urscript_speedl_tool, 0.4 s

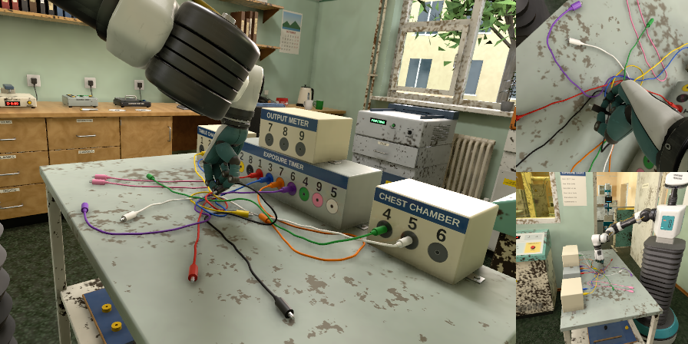R -46 240 676, 28 84 -46, -61 53 60, 1, tips 18 35 106, 18 57 108, 6 45 63, -10 43 56, -22 42 51. Base. Camera 1109, 2 27 96, 100 -8 0

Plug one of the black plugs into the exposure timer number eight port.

speedl(in_tool([-0.038, 0.012, -0.046, -0.02, 0.25, 1.15]), a=5)
rq_move(254)
set_thumb([0.000, 0.000, 0.000])
set_index([0.000, 0.000, 0.000])
set_middle([0.000, 0.000, 0.000])
set_ring([0.000, 0.000, 0.000])
set_little([0.000, 0.000, 0.000])
set_base([0.000, 0.000, 0.000])
